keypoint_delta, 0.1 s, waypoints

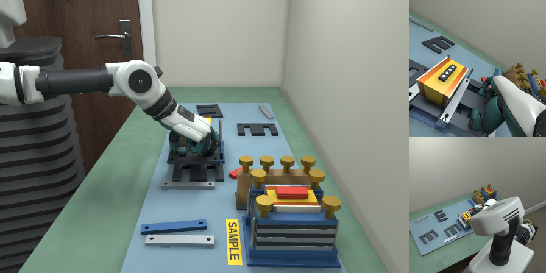R -27 350 663, 1 99 17, 100 0 -4, 20, tips 17 23 107, 18 70 108, 6 45 62, -10 43 56, -22 42 51. Base. Camera 398, -1 41 91, 100 1 0

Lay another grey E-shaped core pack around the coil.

R501499500515498505486498506t501518493i502483492m500499501r500500500l500500500 B500500500
